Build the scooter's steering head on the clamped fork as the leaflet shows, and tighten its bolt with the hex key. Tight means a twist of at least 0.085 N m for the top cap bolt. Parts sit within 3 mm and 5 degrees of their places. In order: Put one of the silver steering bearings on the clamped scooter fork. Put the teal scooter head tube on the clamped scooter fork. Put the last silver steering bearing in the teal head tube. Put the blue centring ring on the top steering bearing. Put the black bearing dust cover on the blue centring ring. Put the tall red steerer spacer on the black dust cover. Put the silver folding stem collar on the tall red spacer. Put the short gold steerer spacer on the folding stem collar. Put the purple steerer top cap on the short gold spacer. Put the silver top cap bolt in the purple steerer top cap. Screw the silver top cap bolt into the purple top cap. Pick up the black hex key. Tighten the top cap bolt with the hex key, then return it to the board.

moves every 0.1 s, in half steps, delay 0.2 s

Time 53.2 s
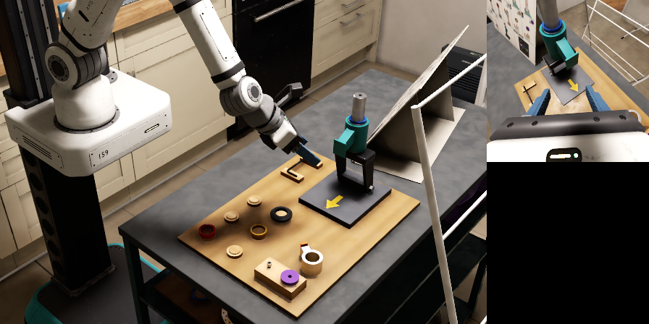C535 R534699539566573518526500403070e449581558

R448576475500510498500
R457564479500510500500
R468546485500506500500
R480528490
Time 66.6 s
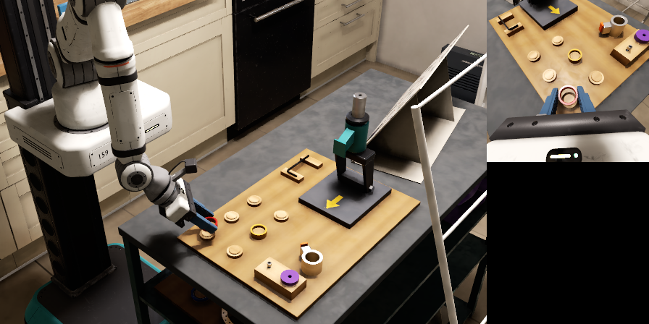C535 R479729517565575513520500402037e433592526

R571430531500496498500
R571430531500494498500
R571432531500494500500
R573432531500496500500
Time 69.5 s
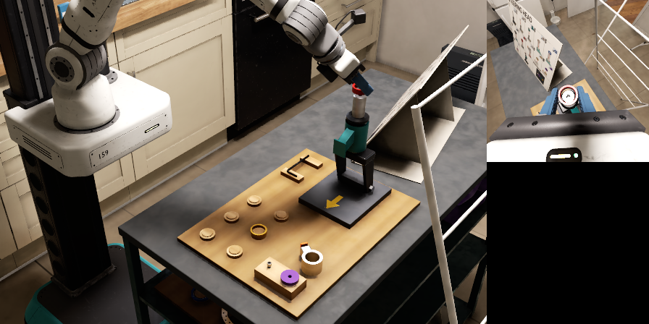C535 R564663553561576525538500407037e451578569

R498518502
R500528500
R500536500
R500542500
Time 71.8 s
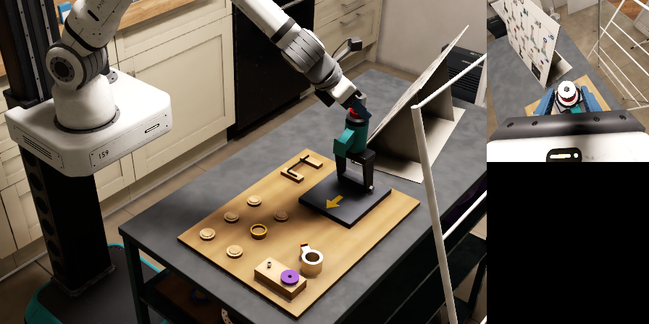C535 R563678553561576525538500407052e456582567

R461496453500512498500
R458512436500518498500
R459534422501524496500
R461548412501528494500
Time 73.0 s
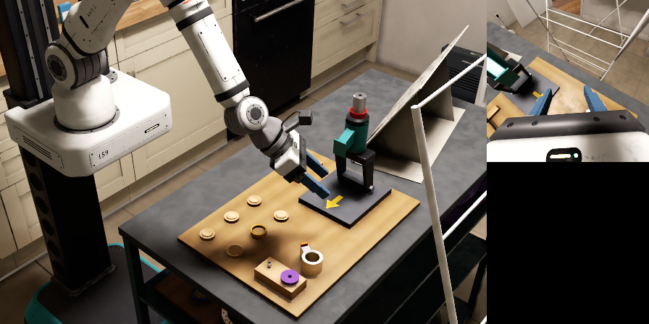C535 R540700509571570493489500401063e451586550

R471566433497528495500
R474556439496524497500
R482538459498516498500
R487524473498510498500
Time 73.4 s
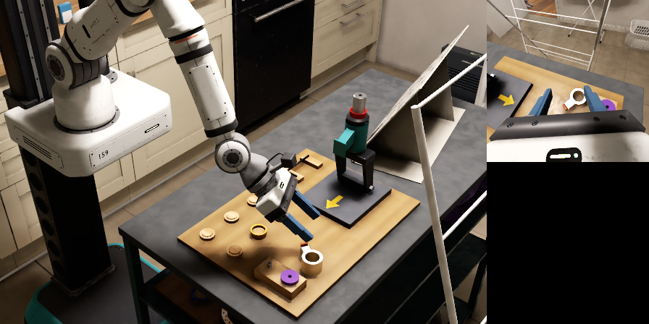C535 R533716494570568477469500405063e455595540

R494512489
R498502498500502500500
hold
hold
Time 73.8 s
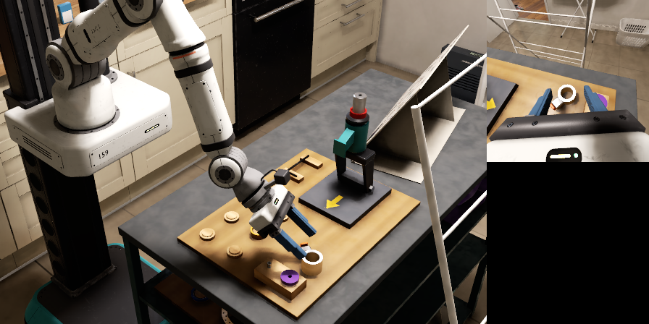C535 R531720489569567472463500407063e457600536

R504504499
R510512500
R515522499
R516528499
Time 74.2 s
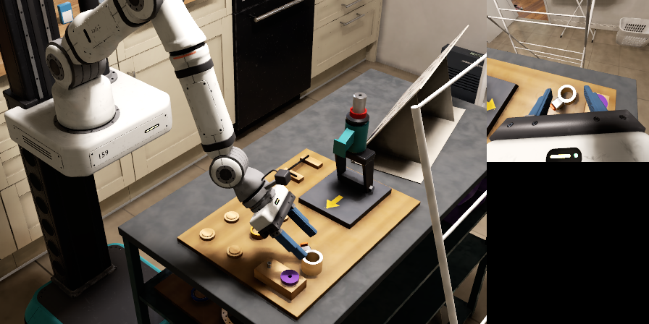C535 R531721489569567472463500407063e457600536

R515528499
R511526498
R506520499
R502512500
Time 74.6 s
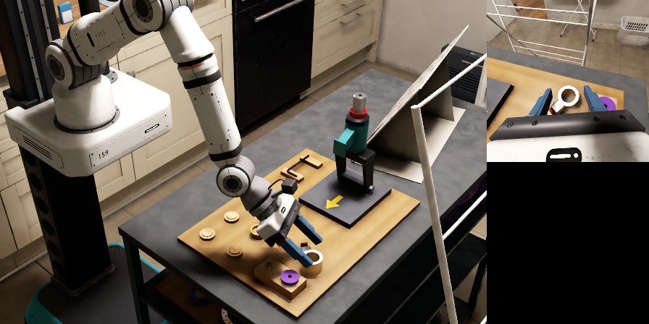C535 R534727489569567472463500407063e460605535

R500504500
hold
hold
R500500500500502500460
R500498500500502500460
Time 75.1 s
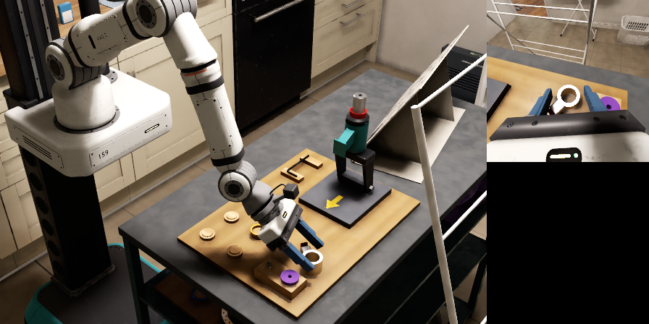C535 R535729489569567472463500407063e462607534

R500498500500500500460
R500500500500498500460
R500500500500500500460
R498500500500500500490
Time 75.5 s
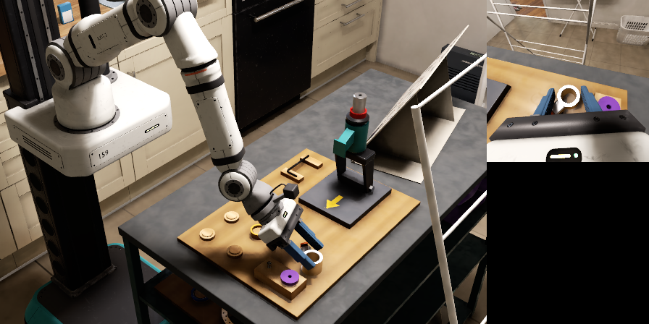C535 R535729489569567472462500408046e462607534

R500500500500500500490
R500500500500500500490
hold
hold
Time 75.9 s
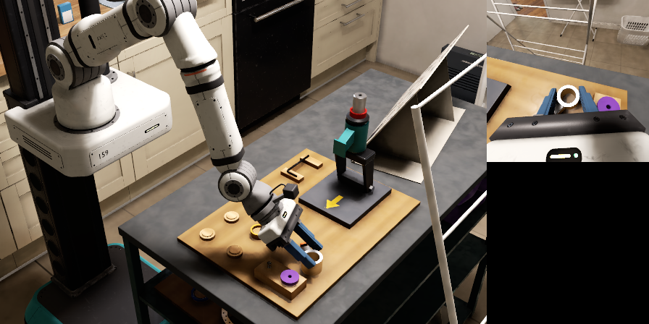C535 R535729488569567472462500407043e462607534

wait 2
R500492500
R500482502
R501462506502502502500
R503446515505506505500
R509428524507510507500
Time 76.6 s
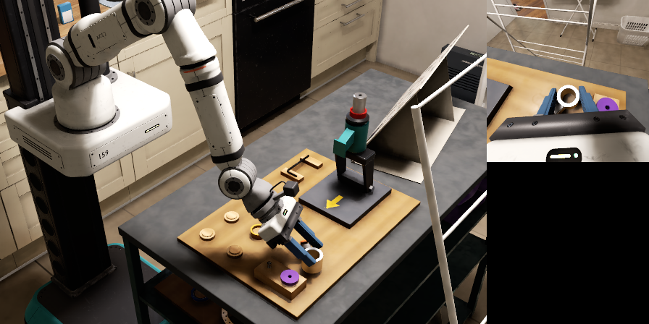C535 R535727489569567472462500407043e461606534

R512418531508514512500
R513416535509516514500
R515420538510518512500
R516420540506520511500
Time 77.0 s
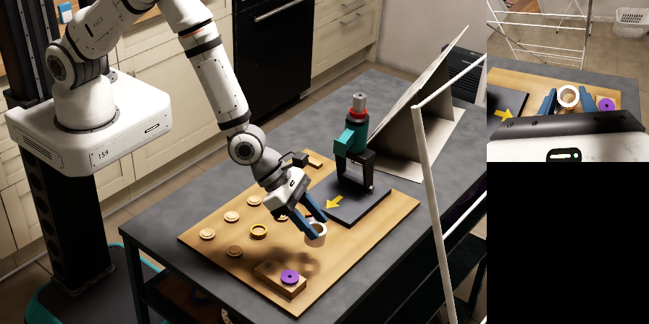C535 R537711494561573471454502411043e458595543

R519416545504524511500
R524416554502526511500
R526420561500526510500
R528422563496528507500
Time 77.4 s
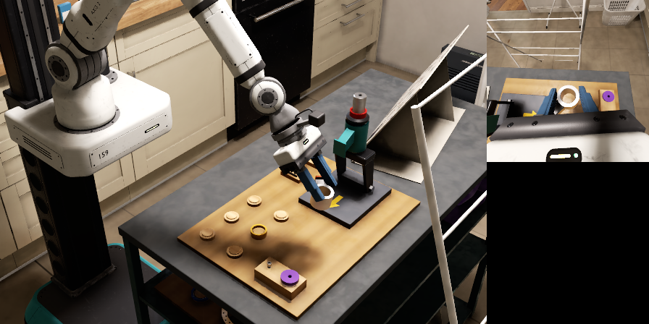C535 R541694503550579465441502420043e453584556

R530424563495528505500
R529424565493530503500
R529424565494532501500
R532424564492534498500
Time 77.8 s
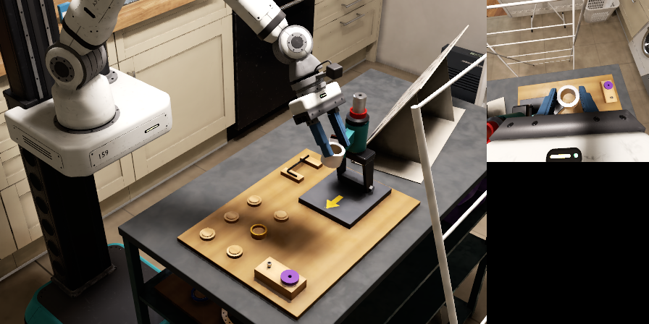C535 R547677517537581454425497433043e452579569

R532422564491534496500
R531428566489534492500
R532438570488536489500
R532456572486536491500
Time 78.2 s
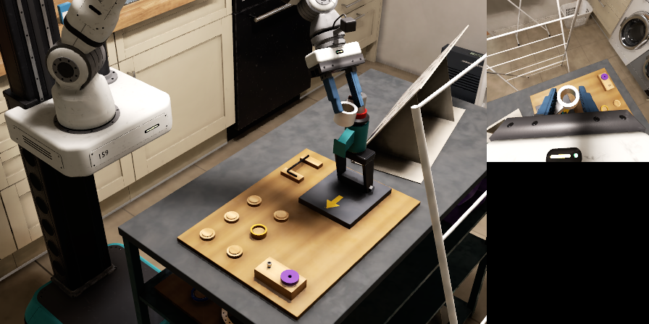C535 R553661531526577442411495454043e454578579

R534476572486534491500
R530496561488528491500
R521510547491520494500
R513516527495510497500
